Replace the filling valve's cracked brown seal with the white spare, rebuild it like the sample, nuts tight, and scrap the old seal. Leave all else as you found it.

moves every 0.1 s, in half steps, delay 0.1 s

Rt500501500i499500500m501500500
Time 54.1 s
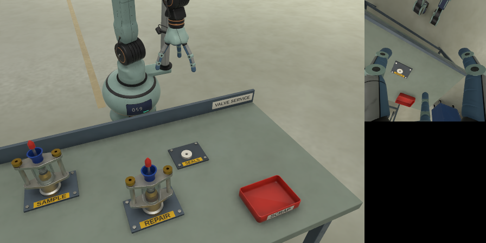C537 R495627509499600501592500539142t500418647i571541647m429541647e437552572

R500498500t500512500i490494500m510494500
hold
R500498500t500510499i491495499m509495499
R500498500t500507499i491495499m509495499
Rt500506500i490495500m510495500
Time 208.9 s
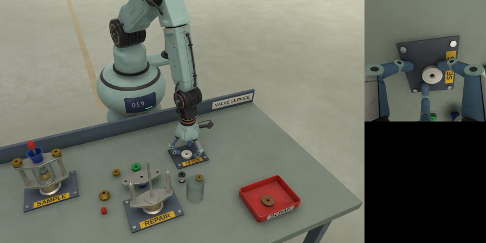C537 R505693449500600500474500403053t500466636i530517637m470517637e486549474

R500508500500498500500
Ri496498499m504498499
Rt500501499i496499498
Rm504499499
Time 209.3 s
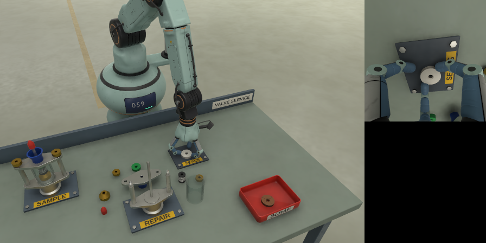C537 R505693449500600500475500403045t500470635i527515635m473515635e486549474

hold
Ri497499499
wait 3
R500500500
hold
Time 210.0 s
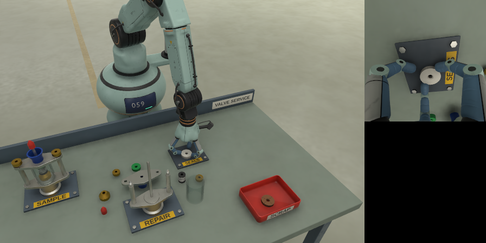C537 R505693449500600500475500403044t500471634i527514634m473514634e486549474

hold
hold
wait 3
R500494500
R501484498
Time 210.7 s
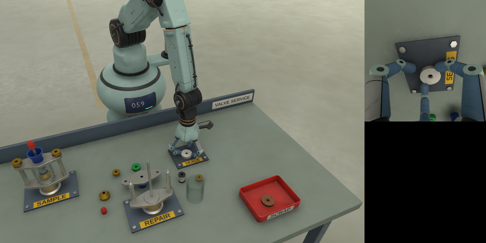C537 R505693449500600500475500403044t500471634i527514635m473514635e486549474

R498454493
R492428483
R482418466
R475420448
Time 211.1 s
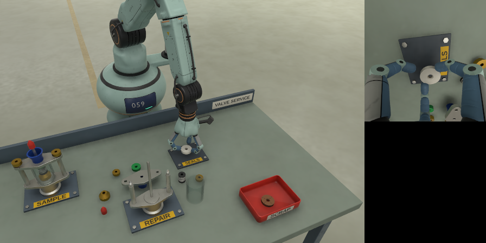C537 R504684447500600500475500403044t500471634i527514635m473514635e483543477

R472422436
R470426434
R470428434
R470428434
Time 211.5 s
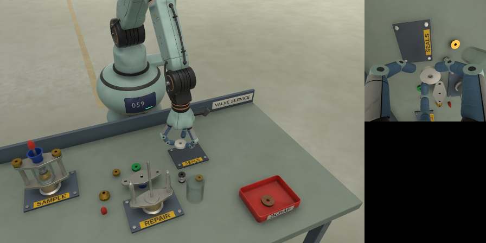C537 R498667434500600500475500403044t500471634i527514635m473514635e473535481

R470428434
R469426431
R468428433499502502500
R467428431
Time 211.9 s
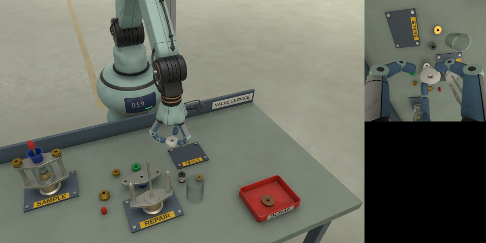C537 R492651420500600500475500403044t500471634i527514635m473514635e467532481

R467436425
R464450420
R462470413
R462490413
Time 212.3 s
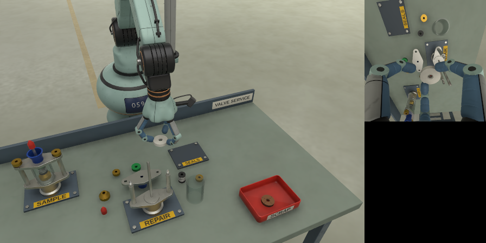C537 R484637404500600500474500403044t500471634i527514635m473514635e462534477

R470516434
R483532462
R493524486
R499508498
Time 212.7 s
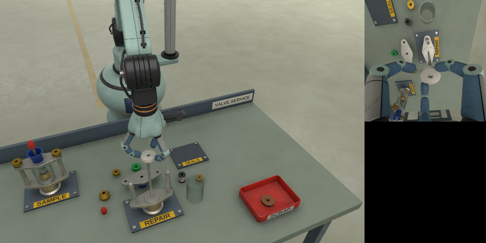C537 R478640390500600501474501403044t500471634i527514635m473514635e461543468

hold
hold
hold
hold
hold
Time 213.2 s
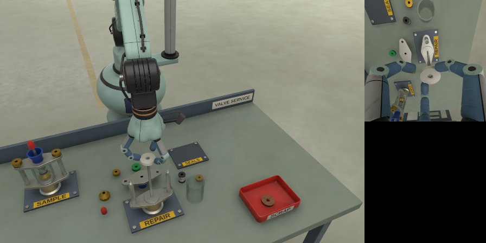C537 R477641389500600500474500403044t500471634i527514635m473514635e461543467

R501502498
R499506496
R499508496
R501508498
R500510500
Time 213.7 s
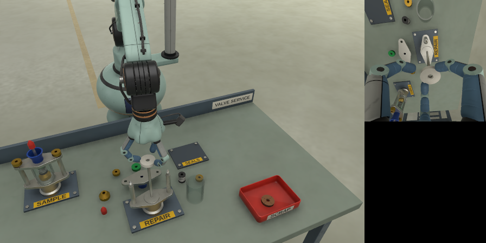C537 R477642389500600500474500403044t500471634i527514635m473514635e461544467

R500510500
R500508500
hold
hold
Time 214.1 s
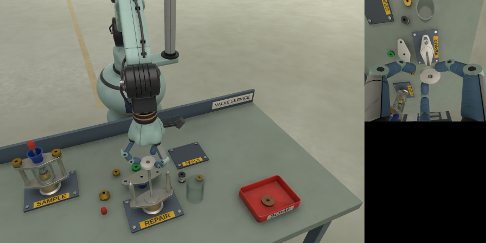C537 R477644389500600500474500403044t500471634i527514635m473514635e461545466

hold
hold
R500514500
R500530500496500499500
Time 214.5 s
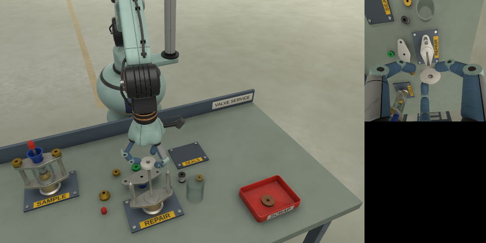C537 R477644389500600500474500403044t500471634i527514635m473514635e461545466

R500540500484500500500
R500542500469502500500
R501544502461502500500
R499544502459502499500
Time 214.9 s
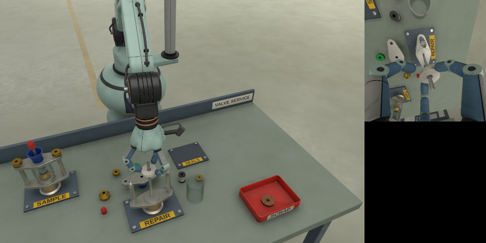C537 R477653388500599484474485405044t500471634i527514634m473514635e461543468

R500538500463502498500
R501534498467502499500
R502538499475502499500
R504552501488500499500
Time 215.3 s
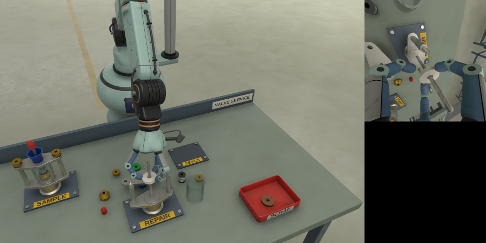C537 R477661388499591459472461412044t500471634i527514634m473514635e462540471

R502560499496500499500
R501562498
R501554498
R501538498
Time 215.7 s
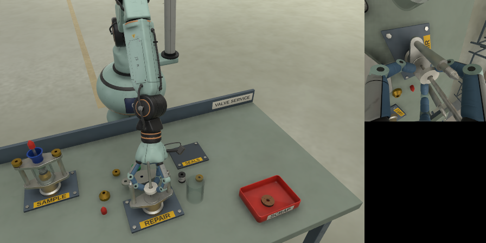C537 R477674388500590456472458414044t500471634i526513634m473514635e464546466

R501522498
R500510500t500498501i500502501m501501501
R502504501t500495504i504504504m497503503
Rt500493504i506505504m495504503
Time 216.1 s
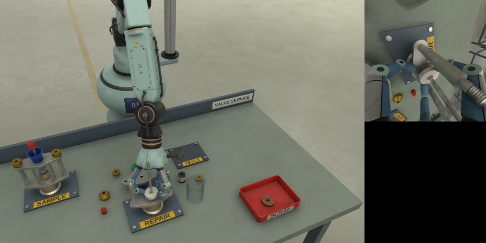C537 R477678388500590456472458414045t500471633i527514635m472515636e465550463

Rt500492504i505504503m496504503
Rt500492503
Rt500492502
Rt500492501
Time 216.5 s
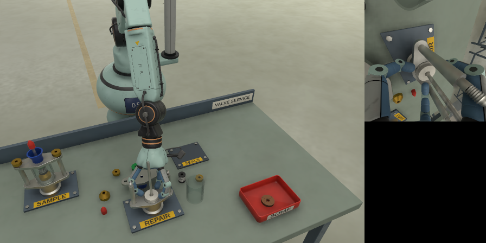C537 R478678388500590456472458414055t500469634i532519639m468519639e465550463

Rt500493500
hold
Rt500499502
Rt500501504
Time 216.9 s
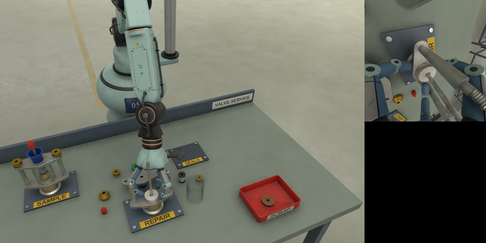C537 R478678388500590456472458414059t500462634i532519639m468519639e465550463

Rt500501504
hold
hold
hold
R498474499
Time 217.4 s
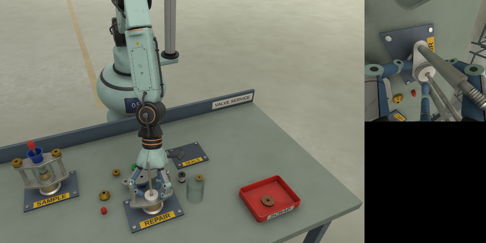C537 R478678388500590456472458414059t500463639i532519639m468519639e465550463

R498444499
R499420502
R499414502
R500408500
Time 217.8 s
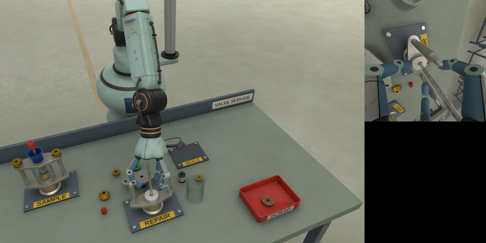C537 R477665388500590456472458414059t500463639i532519639m468519639e464543468

R500404500
R500406500
R500410500
R500424500
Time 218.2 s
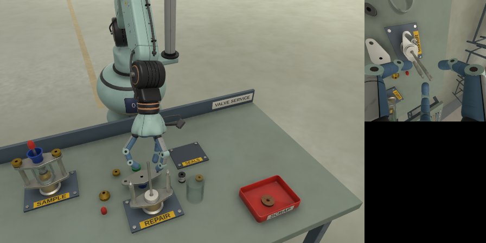C537 R477645388500590456472458414059t500463639i532519639m468519639e461533478

R500440500
R500466500
hold
hold
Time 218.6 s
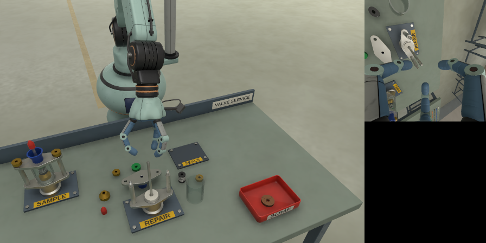C537 R477634388500590456472458414059t500463639i532519639m468519639e459528484

hold
R500500500
Rt500494504i505503504m495503503
Rt500479509i517510509m483510508
Rt500467509i528516509m471517509
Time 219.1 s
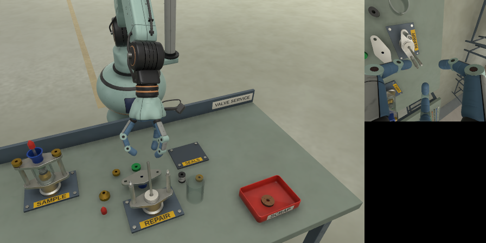C537 R478634388500590456472458414066t500459641i535521641m465521641e459528484

Rt500465503i528516504m472516504
Rt500479499i523513499m478512499
Rt500488498
Rm494503499
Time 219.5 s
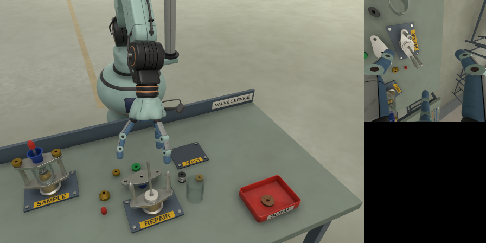C537 R477634388500590456472458414140t500422647i568539648m433539647e459528484

hold
hold
R489482503504500501500t500506500i495497500m505497500
R476466506508500500500t500513500i490494500m511494500
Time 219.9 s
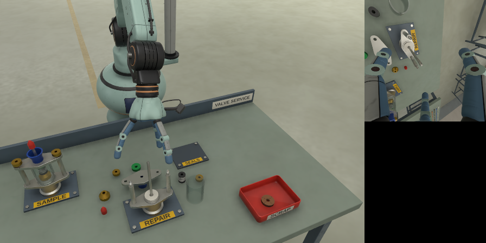C537 R477634388500590457472458414142t500418647i571541647m429541647e459528484

R459472512508500500500i490494500
R448492515510498501500t500501501i498499501m502499501
R444504516510498501500t500503501i494496502m506497502
R444512514510500501500t500505499i497498499m503498499
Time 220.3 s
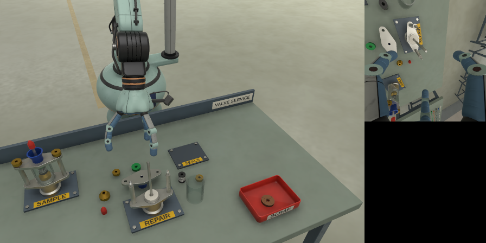C537 R468629391500593463473464411128t500428647i562536648m438536648e456525487

R448524515510500501500t500508499i493496499m507496499
R453534514512500501500t500499499i500500499m500500499
R459542512512498501500t500504501i494496501m506496501
R464546509510498501500t500506500i497498500m503498500
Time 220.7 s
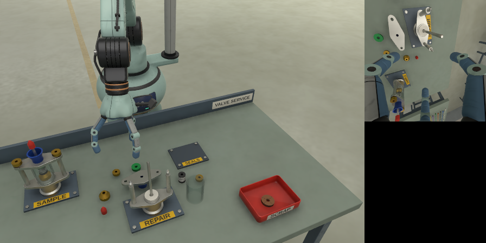C537 R457635394500596470473472408116t500433647i557533647m444533647e452526485

R467550508510500501500t500509499i498499499m502499499
R471550509510500501500t500507499i498499499m505497499
R471552509510500501500t500501499i497499499m503499499
R471552507510500501500t500505500i496498500m504498500
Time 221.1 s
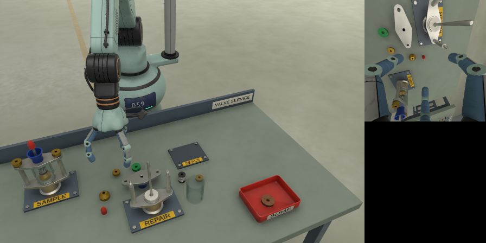C537 R450646396500598478474479406102t500443646i552530647m449529647e449530479

R471552507510498501500t500501500i496498500m504498500
R471552509510498501500t500507500i495497500m504497500
R471550509510500501500t500501500m504497500
R471550507510500501500t500507500i496497500m504497500
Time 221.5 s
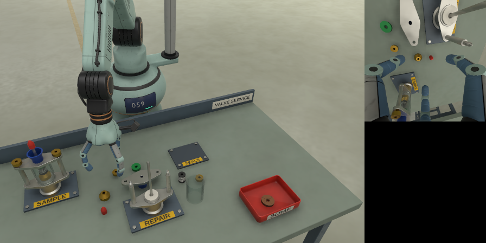C537 R444657398500599486475486404092t500447646i547527646m453527647e446536473

R471552507510498501500t500506500i496497500m504498500
R473554507508498500500t500504500i495497500m504498500
R478556506508500500500t500504500i495498500m504498500
R484556504510500501500t500504500i495498500m504498500
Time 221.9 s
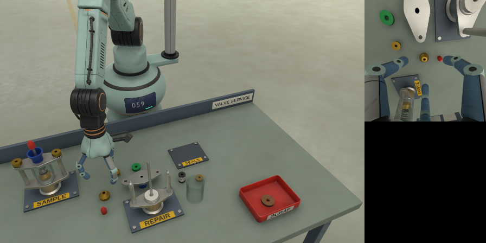C537 R438669400500600493475493403081t500452646i543524646m458524647e443543466

R489556501510500501500t500502500i497499500
R494548500508500500500t500506500i493496499m508496499
R498528501t500501500i498498500m502499500
Ri500499500
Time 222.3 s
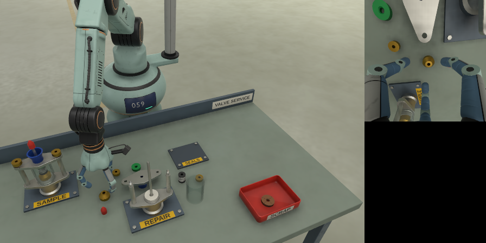C537 R436680401500600500476500403069t500457646i537522646m463521646e442551459

hold
Ri501501500
hold
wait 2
R500512500t500505500i496498500m504497500
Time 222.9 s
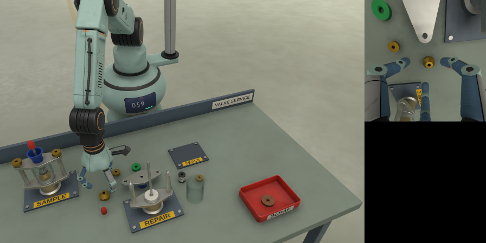C537 R436680401500600500476500403071t500456646i538522646m463522647e442552459

R500524500
R500530500i496498500m504497500
R500528500t500505500i496498500m505498500
R499528502i496498500m504498500
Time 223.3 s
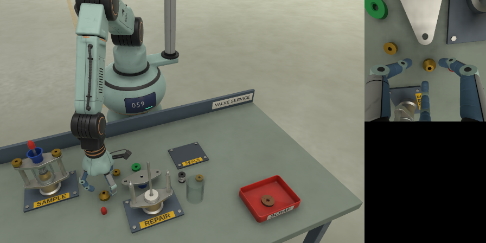C537 R436685401500600500475500403062t500461646i534520646m466519647e442555457

R499528502t500502500i497498500m504498500
R500528500t500506499i492495498m508495498
R500522500500498500500t500501500i499499500m502499500
R500512500t500505499i495497499m505497498
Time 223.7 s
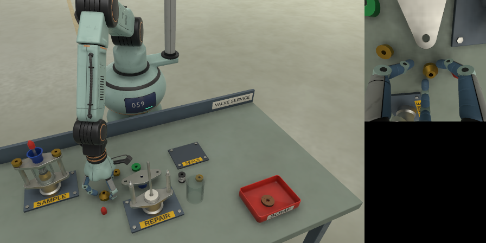C537 R436691401500600500476500403049t500467646i528516646m473516646e441559455

R500504500500498500500t500508501i494496501m503498501
Rt500510501i492495501
Rt500503501i497498501m502499501
Rt500501500i499500500m501500500
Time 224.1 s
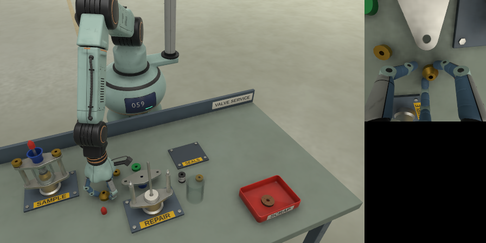C537 R436692401500600500477500403038t500475647i524513647m475514647e441560454

Rt500502498i495498498m505498498
Rt500506497i491496496m509495496
Rm509496497
Rt500503499i492497497
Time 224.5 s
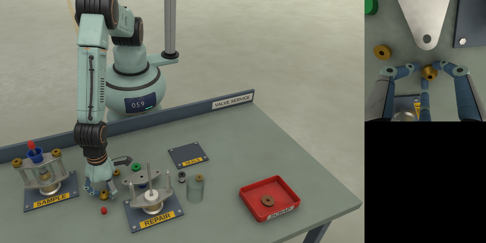C537 R436692401500600500477500403034t500478645i523511646m476512646e441560454

hold
hold
hold
R500480500
R500456500
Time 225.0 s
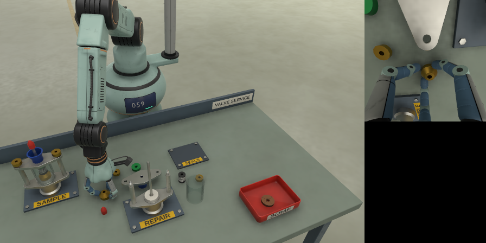C537 R436692401500600500477500403032t500480644i523510646m476511646e441560454

R506426500
R516404496
R531394492
R544396489
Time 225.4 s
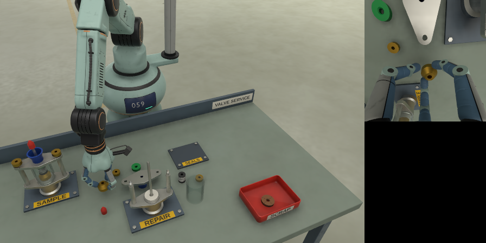C537 R438677401500600500477500403032t500480644i523510646m476511646e442550460

R552400485
R552400483
R550402485
R552402485
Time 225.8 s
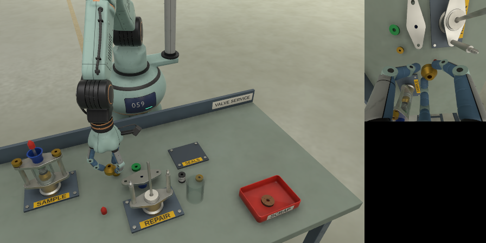C537 R448655398500600500477500403032t500480644i523510646m476511646e448541468

R561408481
R572422478501502498500
R586448474
R592478473
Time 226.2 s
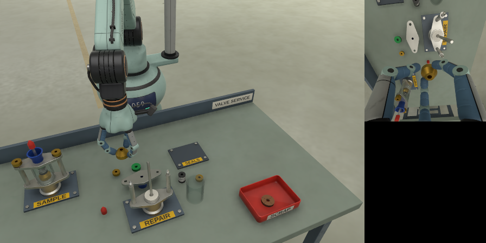C537 R461636393500600500476500403032t500480644i523510646m476511646e453537472

R572510478
R545530485
R521524493
R507508498
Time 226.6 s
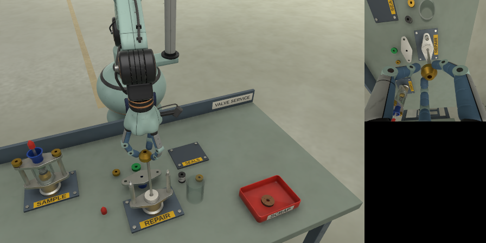C537 R477636389500600500476500403032t500480644i523510646m476511646e460542468

R500500500
hold
hold
hold
hold
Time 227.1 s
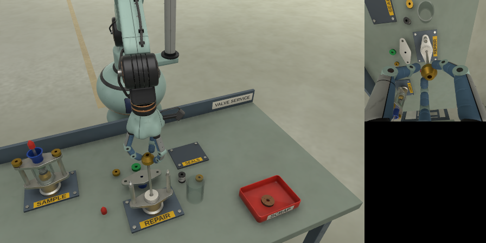C537 R477637388500600500476500403032t500480644i523510646m476511646e460543468

hold
R500502500
R500506500
R500512500
R500518500
R500526500
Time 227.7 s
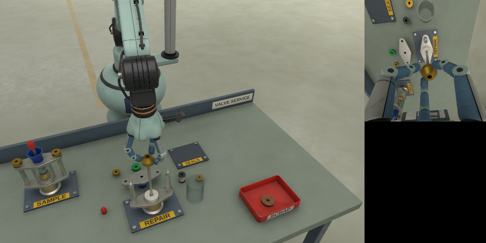C537 R477639388500600500476500403032t500480644i523510646m476511646e460543467

R500532500498500501500
R500538500486500505500
R499542502474500505500
R501542504467500506500
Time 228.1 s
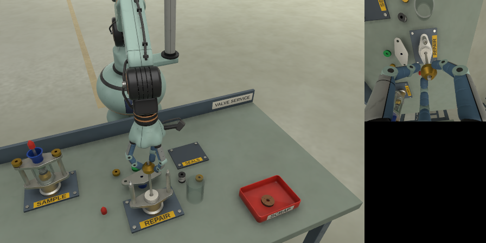C537 R477647388498600494476493403032t500480644i523510646m476511646e461544467

R501544504465502507500
R499544504465502507500
R501544502467500506500
R503554503481498503500
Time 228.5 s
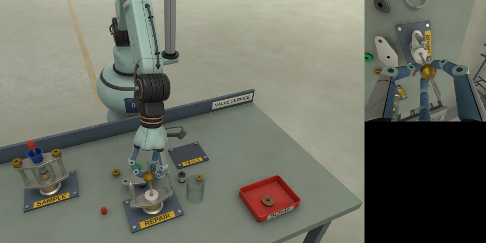C537 R477657388493595469476468408031t500480644i524509646m477510646e463540471

R502564501
R501566498
R501558498
R500544500
